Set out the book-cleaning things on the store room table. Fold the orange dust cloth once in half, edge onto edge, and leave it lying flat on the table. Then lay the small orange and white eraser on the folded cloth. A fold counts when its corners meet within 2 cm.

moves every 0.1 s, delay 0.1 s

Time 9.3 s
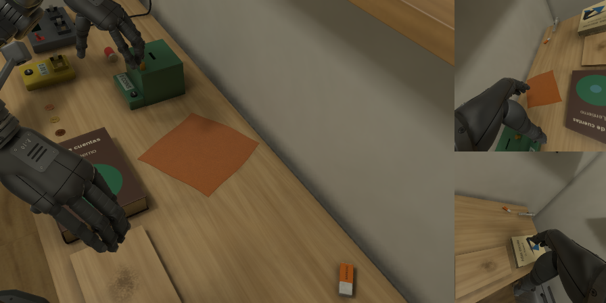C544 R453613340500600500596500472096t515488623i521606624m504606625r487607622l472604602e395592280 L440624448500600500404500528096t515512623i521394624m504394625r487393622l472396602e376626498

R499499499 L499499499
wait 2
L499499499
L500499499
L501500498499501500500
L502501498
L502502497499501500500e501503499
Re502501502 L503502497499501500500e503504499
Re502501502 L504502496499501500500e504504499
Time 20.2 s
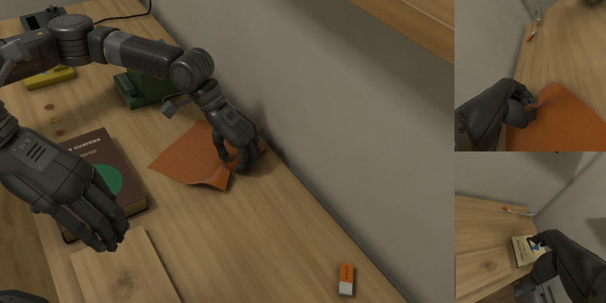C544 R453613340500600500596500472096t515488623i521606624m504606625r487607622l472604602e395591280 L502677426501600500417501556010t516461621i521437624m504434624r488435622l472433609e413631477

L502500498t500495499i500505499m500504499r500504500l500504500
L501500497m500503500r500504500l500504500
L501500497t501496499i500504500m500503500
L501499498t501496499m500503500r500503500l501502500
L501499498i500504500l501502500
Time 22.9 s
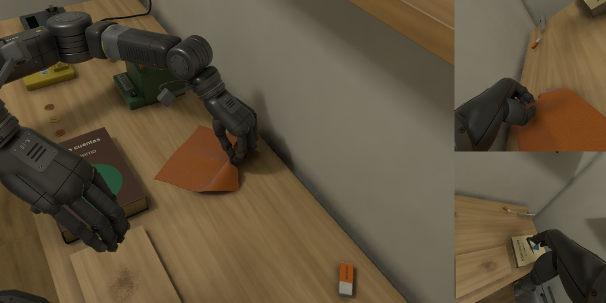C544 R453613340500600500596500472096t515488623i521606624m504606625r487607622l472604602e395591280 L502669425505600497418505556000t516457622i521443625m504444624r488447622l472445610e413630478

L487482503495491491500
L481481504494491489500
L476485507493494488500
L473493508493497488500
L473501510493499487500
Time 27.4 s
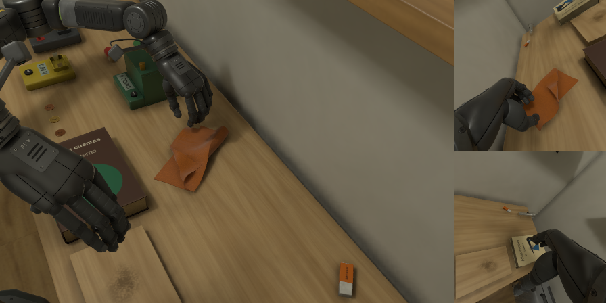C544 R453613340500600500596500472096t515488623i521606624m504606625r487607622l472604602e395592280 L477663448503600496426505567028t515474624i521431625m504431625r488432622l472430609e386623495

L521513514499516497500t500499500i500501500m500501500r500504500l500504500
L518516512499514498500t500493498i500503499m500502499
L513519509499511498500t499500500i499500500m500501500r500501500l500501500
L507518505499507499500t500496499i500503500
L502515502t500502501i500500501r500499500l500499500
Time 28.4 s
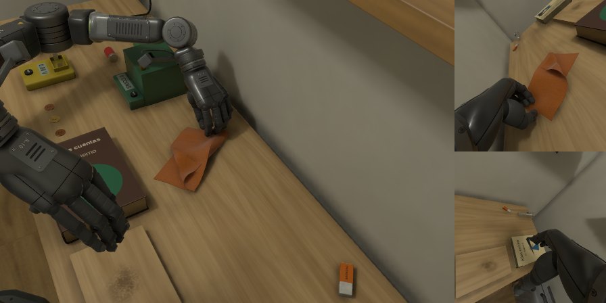C544 R453613340500600500596500472096t515488623i521606624m504606625r487607622l472604602e395591280 L486676455505599491445510583014t515466623i521437625m504436625r488436621l472433609e397630490

L502502499501491501500t500511502i500495501m500495501r500495500l500497500
L501502499501489501500t500511502i500497501m500495501r499495500
L501502499501490501500t500513502m500494501r499494501l500497500
L501502499501491501500t500513502i500498500m500494501r499494501l500497500
L501503499501491501500t500513501
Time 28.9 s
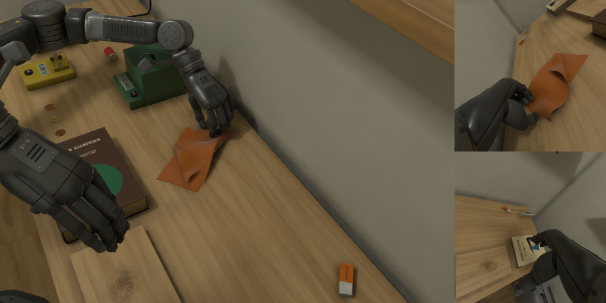C544 R453613340500600500596500472096t515488623i521606624m504606625r487607622l472604602e395592280 L488676454506600494434509574025t515472624i521432626m504431625r487430621l472429609e395629491

L501503499501492501500t500515501i500497500m500494500r500494500l501497500
L501503500501492501500i500498500m500496500r501497500l501498500
L501503500501493501500t500515500i500496500r501497500l500496500
L501503500501494501500t500513500m500500499r501500500
L501503499500494501500t500514500i500495500m500499500r500499500l500496500
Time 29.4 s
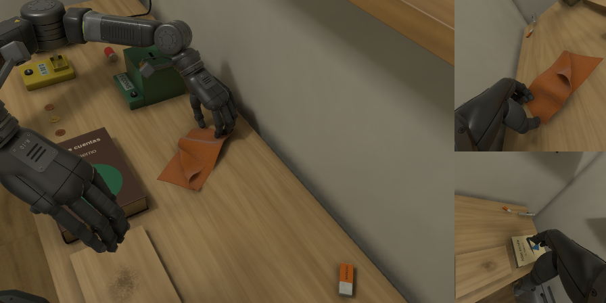C544 R453613340500600500596500472096t515488623i521606624m504606625r487607622l472604602e395592280 L489676454505600496424507565041t515483624i521428626m504425626r488424622l472425609e395629491

L501503499500495501500t501511500i500496500m500498500r500498500l500496500
L500503499500495501500t501510500i500496500m500497501r500497500l500496500
L500503499501496500500m500497500
L500503499500497500500t502505500
L499502500t501502500i500501500m500501500r500501500l500501500
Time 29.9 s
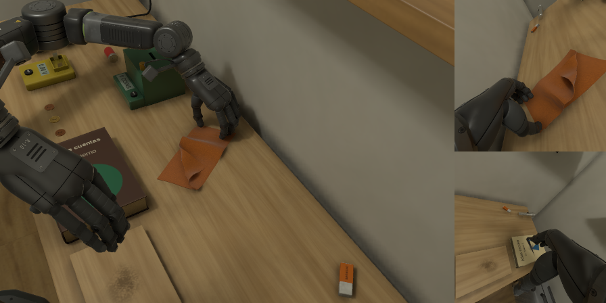C544 R453613340500600500596500472096t515488623i521606624m504606625r487607622l472604602e395592281 L491676454504600497419505559054t514492624i521422626m504422626r488422622l472420609e395629491

L498495500t502491500i500505499m500504499r500507500l500507500
L497486500t502483499i500508499m500505499
L497474498500500499500t502479498i500509499m500505499
L495468496t499500500i500495500m500497500r500494500l500494500
L494470494t499507501i500492501
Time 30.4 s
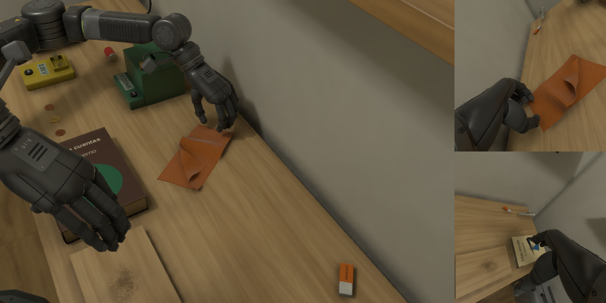C544 R453613340500600500596500472096t515488623i521606624m504606625r487607622l472604602e395592280 L490670454504600497419505558031t516475623i521431625m504427625r488428622l472426610e395628491

L494475494r500494500
L496485496
hold
hold
L499499499
hold
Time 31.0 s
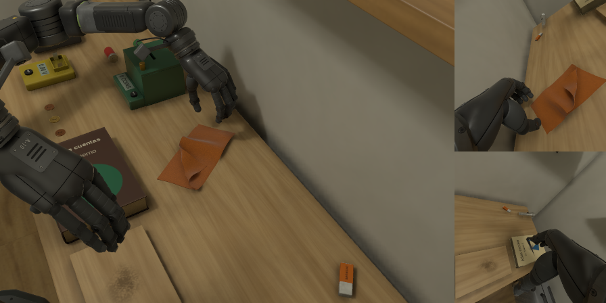C544 R453613340500600500596500472096t515488623i521606624m504606625r487607622l472604602e395592280 L489662452504600497419505558047t515485624i521422626m504422625r488421622l472419610e395627491

L499499495500496501500t500499500i500501500m500501501r500501500l500501500
L499500489500490502500
L498500484501485504500t500497500i500502500m500500501r500502500l500502500
L498500482501482505500t501492499i500504499m500501499
L498501481501481506500t500499500i500501500r500503500l501502500e511498494
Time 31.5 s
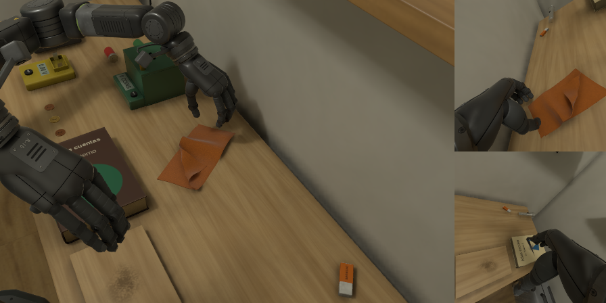C544 R453613340500600500596500472096t515488623i521606624m504606625r487607622l472604602e395591280 L488663448500600498411501545045t515483624i521423626m504423626r488422622l472421610e396627490

L498501481501481505500t500494499i500504499m500504499e512499493
L498500481501481505500t500501500i500501500m500502500r500502500
L498501481501481505500t500497500i500502500m500500501r500502500l500502500
L499500481500481505500t500493499i500503500m500501500r500502500l500503500
L499500481501480505500t500501500i500499500m500500501
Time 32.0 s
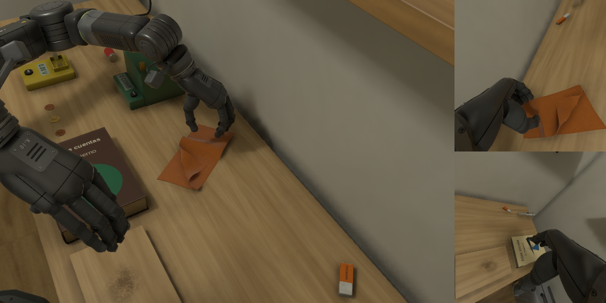C544 R453613340500600500596500472096t515488623i521606624m504606625r487607622l472604602e395591280 L488664438492600498401492514037t515478624i521426625m504425625r488426622l473423610e402628487

L498501482501480505500t500497500i500502500m500502500r500503500l500503500
L498501481501481505500t500503501m500502500r500502500l500501500
L498502482501481505500i500500501m500501499r500503500l500503500
L498503482501481506500t500495499i500503499m500502499
L498509484500484505500t500501500i501500500m500501500
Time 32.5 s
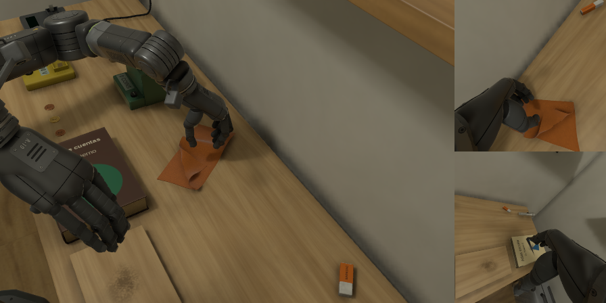C544 R453613340500600500596500472096t515488623i521606624m504606625r487607622l472604602e395591280 L487665429484599495404483480034t515477624i521428626m504427625r488429622l473427610e412629479

L498517489500489503500t500495499i500503499m500501500
L496520494t501491498i500505499m500502500
L493517495500498501500t500501500i500501500m500501500
L488510495t500500501
L484504494t499506502i500498501m500501501
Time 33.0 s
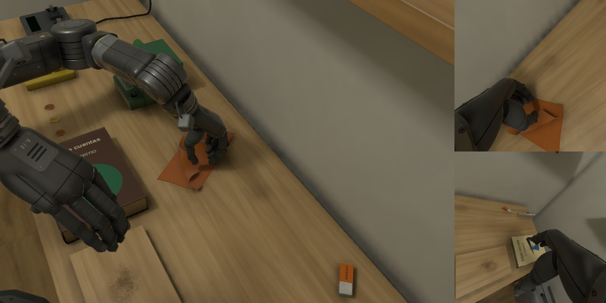C544 R453613340500600500596500472096t515488623i521606624m504606625r487607622l472604602e395591280 L485673425480598492408479467025t516471623i521432625m504429625r488430622l473428610e415632475

L482499493
L481498493
L481498493m500501500
L481498493e496496504
L481498492
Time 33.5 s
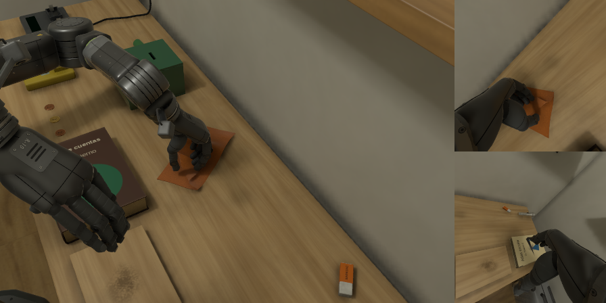C544 R453613340500600500596500472096t515488623i521606624m504606625r487607622l472604602e395591280 L477674422480598492408479467029t515475625i521431625m504430626r488430622l473428610e413633478

L481497493
L481497493
L481496493
L481493493
L481489493
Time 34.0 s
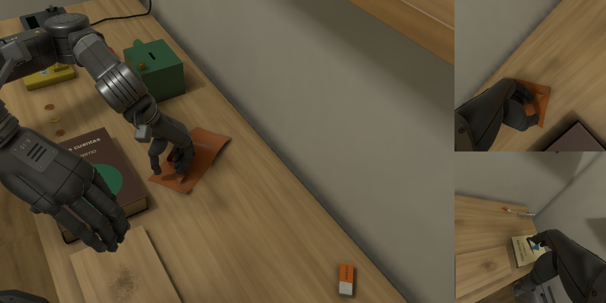C544 R453613340500600500596500472096t515488623i521606624m504606625r487607622l472604602e395591280 L467673418480598492408479467029t515475625i521431625m504430626r488430622l473428610e411631479

L485481494
L490472496
L494467497
L496468498
L497476499
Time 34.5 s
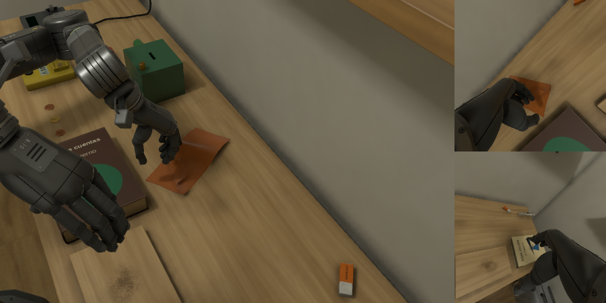C544 R453613340500600500596500472096t515488623i521606624m504606625r487607622l472604602e395591280 L462662416481598492408479467029t515475625i521431625m504431626r488430622l473428610e411629479

L498487499
hold
hold
hold
L508503503501500497500t500499500i500502500m500502500r500502500l500502500
L517508507502500494500t500496500m500504500r500503500
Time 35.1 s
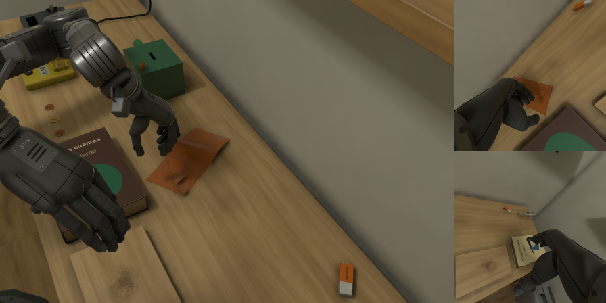C544 R453613340500600500596500472096t515488623i521606624m504606625r487607622l472604602e395591280 L462657416480598492408479467029t515475625i521431625m504431626r488430622l473428610e412627479

L525513511503500492500t500496499i500501500m500501499r500504500l500504500
L528515513504500491500t501491498i500503499m500502499r500505500l500506500
L530516513504500491500t500496500i500505500m500504500l500505500
L529516513504500491500t500497500i500504500r500504500l500504500e498503502
L523518510503500492500i500503501m500504501
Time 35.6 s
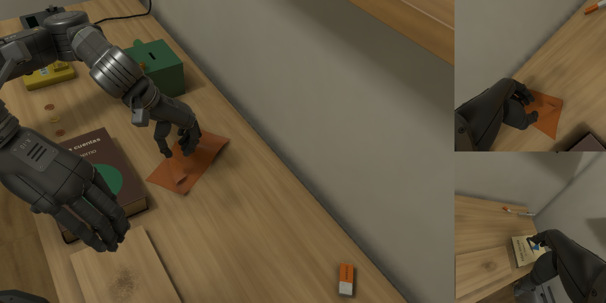C544 R453613340500600500596500472096t515488623i521606624m504606625r487607622l472604602e395591280 L475664422492600498406492466018t516468624i521434625m504434625r488436622l472434610e411630479

L516519507502500494500i500501500m500501500
L508518504501500496500t500494498i500503499m500502499
L502515501t500499500i500502500
L499512500t500494498i500504499m500503499
L498511499t501490497i500506498m500504499
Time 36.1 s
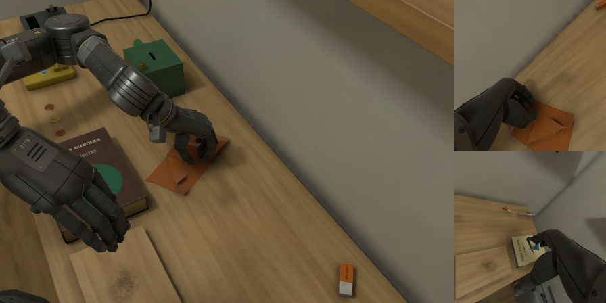C544 R453613340500600500596500472096t515488623i521606624m504606625r487607622l472604602e395591280 L483673425501600501406501466011t515465623i521439625m504439625r488438622l472436610e410632480

Lt500503501i500499500m500499500
L499502499t500509502i500495501m500495501r500497500l500497500
L498499499t499511503
L496499499t499508501i500495501m500494501
L495500498500500501500t500509501i500495501m500493501r500497500l500497500
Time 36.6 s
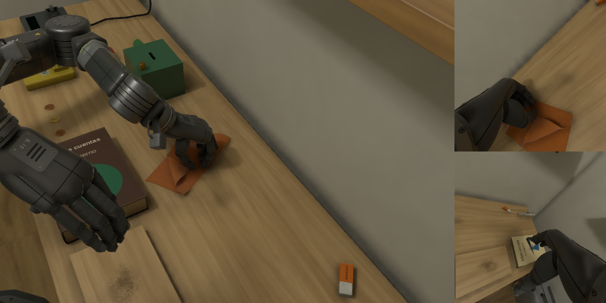C544 R453613340500600500596500472096t515488623i521606624m504606625r487607622l472604602e395591280 L483676425501600501406502466013t515466623i521438625m504438625r488436622l472434610e410633480

L495500498t500509501i500497500l500498500
L496500498t500512501i500494500m499492501r500495500l500495500
L496500498t500509501i500496500m499495501r500497500l500497500
L495500498t500513500i500492500m499491500r500495500l500495500
L495500498i500497500m500493500r500497500
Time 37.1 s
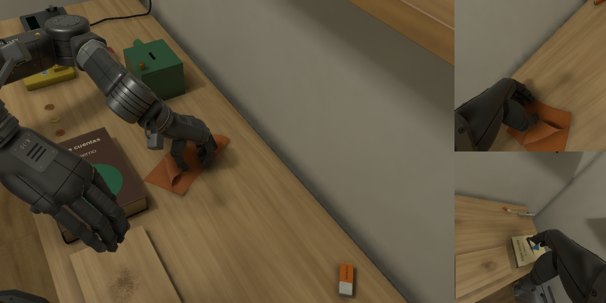C544 R453613340500600500596500472096t515488623i521606624m504606625r487607622l472604602e395592280 L481676425501600501406501466028t515474624i521431625m504430625r488431622l472429610e410633480

L495500499t501514500i500495500m500490500r500494500l500494500
L496500498t501511500m501492500
L495500498t501512500i500495500m500491500r500494500l500494500
L495500498t501510500i500495500m500493500r500495500l500495500
L495500498t501509500i500495500m500494500r500495500l500495500
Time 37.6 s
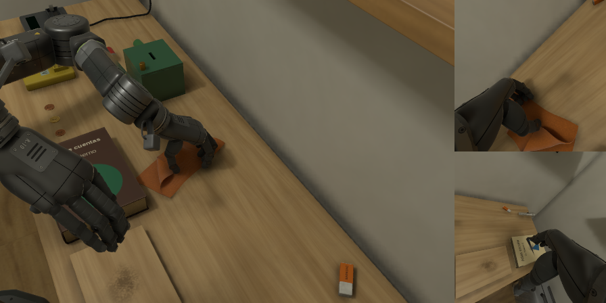C544 R453613340500600500596500472096t515488623i521606624m504606625r487607622l472604602e395591280 L479676424500600500406501466050t515487624i521425625m504419625r488424622l472422610e410633480

L496499498t501509500i500495500m500496500r500494500l500495499
L496499498i500496500m500501500
L496499498500500500500t501507500i500495500m500500501r500495500l501495500
L495499498t500504500i500496500
L495499498t500505500i500495500m500497500r500495500l501497500
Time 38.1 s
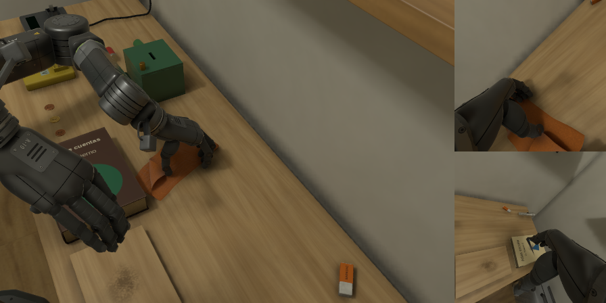C544 R453613340500600500596500472096t515488623i521606624m504606625r487607622l472604602e395591280 L478676424500600500406500466066t516497624i521417625m504415625r488416622l472414609e409633481

L495500498t500501500i500496500m500497500l500498500
L496500498t499499501i500495500m500495500r500495500l500495499
L496499498t499497500m500495500
L496499498t499499500i500496500m500494500r500496500l500496498
L496500498t499502500i500496500m500494500r500496500l500496499
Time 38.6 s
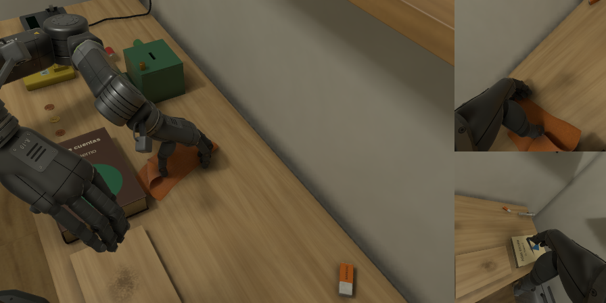C544 R453613340500600500596500472096t515488623i521606624m504606625r487607622l472604602e395591280 L476676423500600500406500466073t515498624i521410625m504409625r488410622l473409608e409633481

L496499499500500501500
L496499499499500502500t500507500i500496500m501493500r500495500l499494498
L496498498499500503500i500498500m501495500r500498500l499497499
L496497498499500504500t501507500i500495500m501492500r500495500l500496498
L497497498498500504500t500503500m500494500
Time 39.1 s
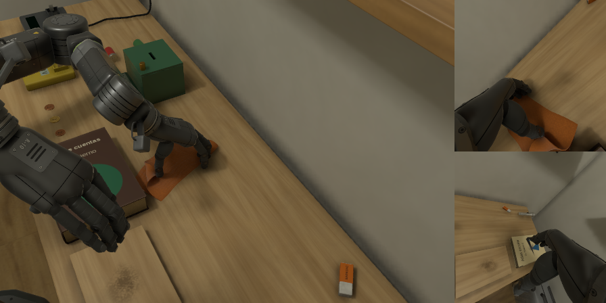C544 R453613340500600500596500472096t515488623i521606624m504606625r487607622l472604602e395591280 L474676422498600500406498466084t515503624i521405626m504402625r488404622l472403606e409633481

L497497499498500504500t500504500i500494500m500492500r500494499l500495498
L497497499498500504500
L497498499499500503500t500504499i500496499m500493499r500494500l499494497
L497497498499500503500r500496500
L496489498
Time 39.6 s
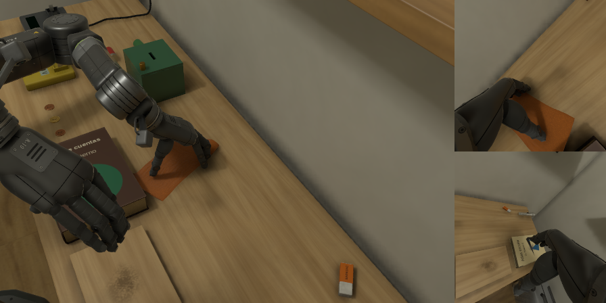C544 R453613340500600500596500472096t515488623i521606624m504606625r487607622l472604602e395591280 L473675422492600497406491466096t515509624i521398625m504393625r488397621l472398604e409632481

L496479498m500499500
L498468499i500496499m500504501
L501461500m500505501e505488497
L503462501
L503469501
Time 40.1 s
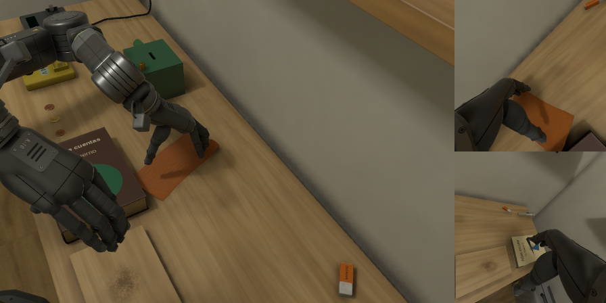C544 R453613340500600500596500472096t515488623i521606624m504606625r487607622l472604602e395591280 L472664422490599496407489466096t515510623i521397625m504393625r488395621l472396603e411629480

L502482500
hold
hold
L499499500
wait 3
L499499500
hold
hold
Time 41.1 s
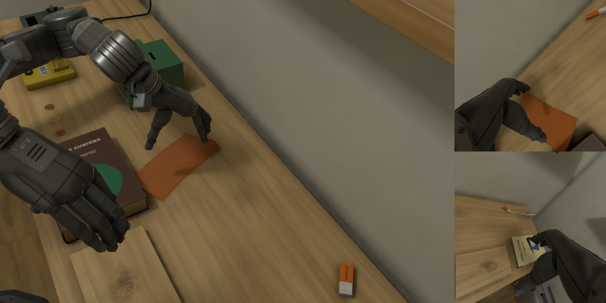C544 R453613340500600500596500472096t515488623i521606624m504606625r487607622l472604602e395591280 L474656422490599496407489466096t515510623i521396625m504395625r488395621l472396603e412627479

hold
L500506506501497498500t500498500i500502500m500503500r500502500l500502501
L502513514502495496500t500496501i500503501r500503500
L504518520503493494500t500495501i500501500m500501500r500505500l500503502
L504519521503492493500t500490502i500501500m500502500r500505500l500503502
L503522517502493494500t500498500i500501499m500505500l501500500
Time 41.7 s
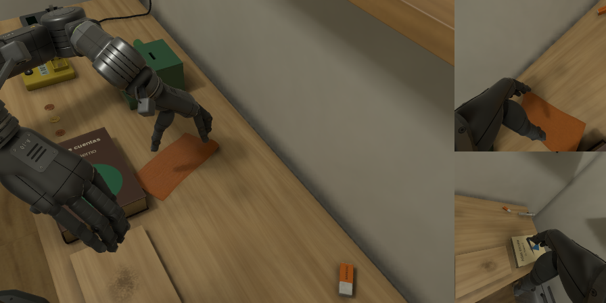C544 R453613340500600500596500472096t515488623i521606624m504606625r487607622l472604602e395591280 L475661427494600498408494460093t515507624i521400626m504397625r488398621l472399604e409628481

L502524513502495496500i500499499l501502501
L501522507501497498500t500503499
L500518502i500496498
L499515500i500496498
L499513499i500496498
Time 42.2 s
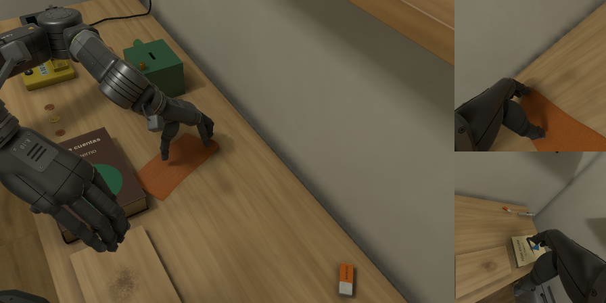C544 R453613340500600500596500472096t515488623i521606624m504606625r487607622l472604602e395591280 L477673433500600500412501453086t515505624i521405627m504402625r488401621l473401605e406631484

L499508499t500494501i500494498m500502500r500503500l500502501
L501503499t500500501i500493498m499500500r500500501l499500500
L505501500t500501500i501496498r500499500l500499500
L510501502500500500500i501497498m500499500
L513501503
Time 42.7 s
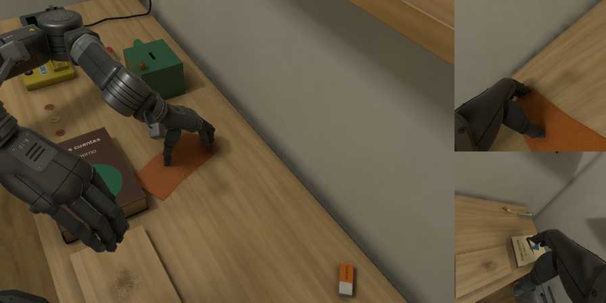C544 R453613340500600500596500472096t515488623i521606624m504606625r487607622l472604602e395591280 L478676433501600500412501453087t514505625i520403627m504402625r488402622l472402606e406632484

L513501503t501499500
L512501502
L511499502t501496501i500492498m500501500r500503500l500502501e505498496
L507494501t501489502i500496499m500503500r500504500l500503501
L503486501t501482502i500501500m500505500
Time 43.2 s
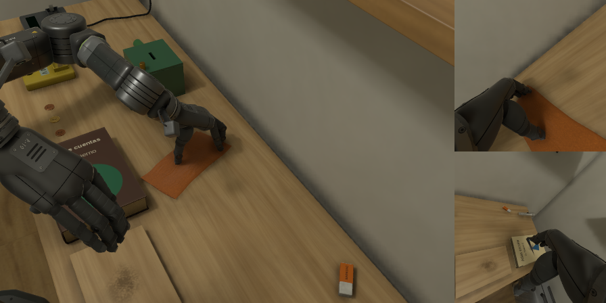C544 R453613340500600500596500472096t515488623i521606624m504606625r487607622l472604602e395591281 L484676435501600500412501453087t515506624i521404627m504402625r488401621l472401605e408632482

L500479499500501500500t500482501i500505501m500505500
L498475498500502499500t499508498i500499499m500497500r500497500l500497499
L498471495501506499500
L498470493501510499500i500497498
L499479494
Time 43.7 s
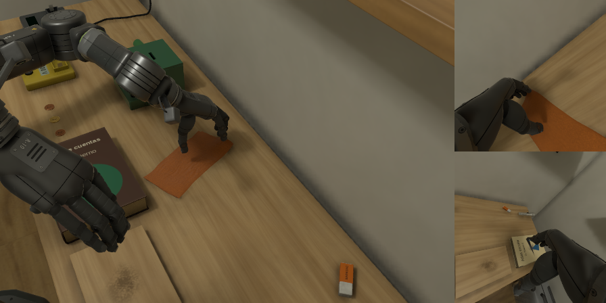C544 R453613340500600500596500472096t515488623i521606624m504606625r487607622l472604602e395591280 L485667434501600501410502456081t515499625i521403626m504403625r488402622l472401605e409630481

L499491497
hold
hold
Le500496500
Le499490502
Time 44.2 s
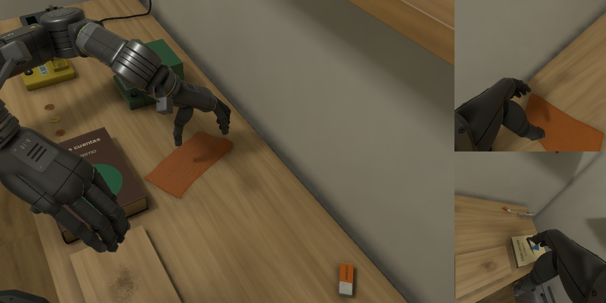C544 R453613340500600500596500472096t515488623i521606624m504606625r487607622l472604602e395591280 L485662433502600501407502462087t514504624i521402625m504402625r488402622l472401605e409629481

Le498485503
Le498485502
Le498486502
Le499484500
Le499484500
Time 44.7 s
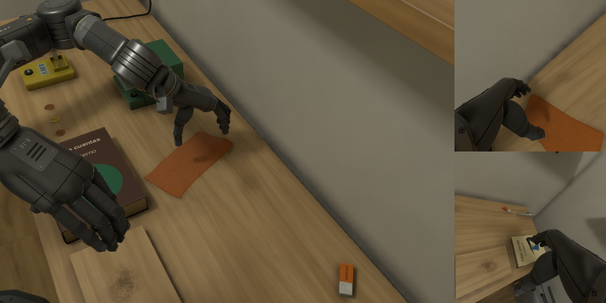C544 R453613340500600500596500472096t515488623i521606624m504606625r487607622l472604602e395591280 L485662433502600501407502462087t514504624i521402625m504402625r488401621l472401605e408622482

Le499485500
Le499486500
Le499487500
Le499484499
L498499499
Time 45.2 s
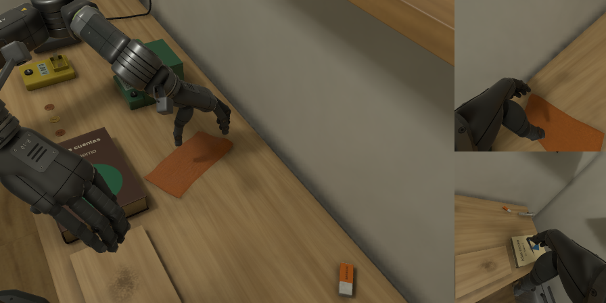C544 R453613340500600500596500472096t515488623i521606624m504606625r487607622l472604602e395591280 L485662433502600501407502462088t514504624i521402625m504402625r488401621l472401605e408615482

Le500492500
hold
hold
hold
hold
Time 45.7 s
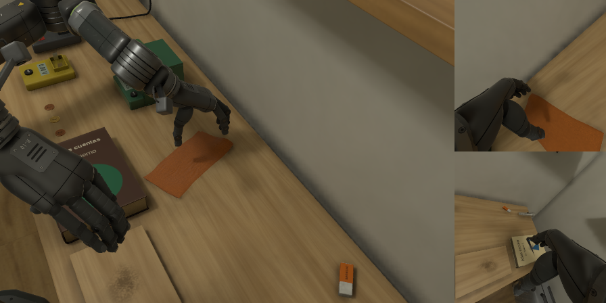C544 R453613340500600500596500472096t515488623i521606624m504606625r487607622l472604602e395591280 L485662433502600501407502462088t514504624i521402625m504402625r488401621l472401605e407611482

L498498500
R499501499e501502501 Le500501500
R499505499 L499497500
R500509498e502507499 Le501509501
R500511499e503509499 L499496499e501514501
R500516499e505515498 Le503518502
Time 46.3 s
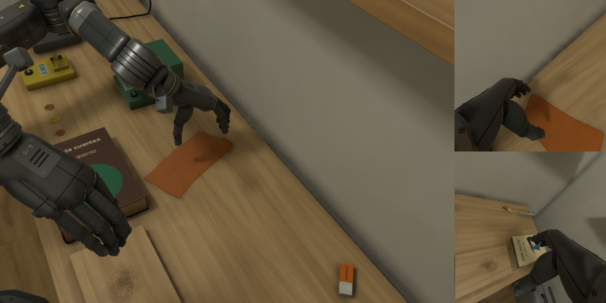C544 R453616340500600500596500472096t515488623i521606624m504606625r487607622l472604602e395592280 L485662433502600501407502462088t514504624i521402625m504402625r488401621l472401605e407612482

R499516499e506516498 Le502518501
R498519499500500501500e507519498 Le503520501
R499520499e509522498 Le504523501
R500521499e509522498 Le505522500
R499520500e508520497 Le504519499
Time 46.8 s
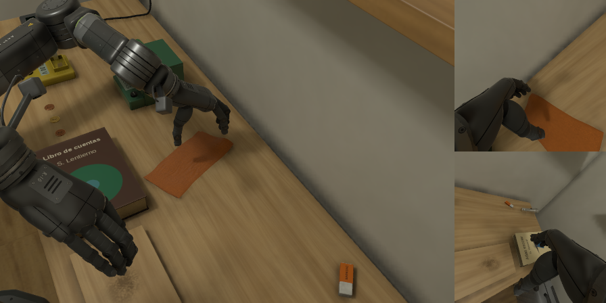C544 R454626340499600500596501472096t515488623i521606624m504606625r487607622l472604602e398602278 L485662433502600501407502462088t514504624i521402625m504402625r488401621l472401605e409623483

R498521499e508522497 Le506521499
R498520499e510524497 Le508526498
R498518499e510523498 Le508526498
R498515500e509521499 L499498499e508522498
R497511500e507517499 L499499500e507518498
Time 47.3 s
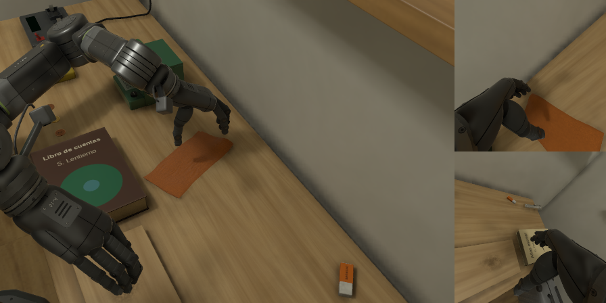C544 R454637340499600500596501472096t515488623i521606624m504606625r487607622l472604602e402613277 L485662433502600501407502462088t514504624i521402625m504402625r488401621l472401605e412634482

R497508500500500499500e505513500 Le507514498
R497505500e504509500
R497502500e502505500 L499500499
Re501501501 L499500499
hold
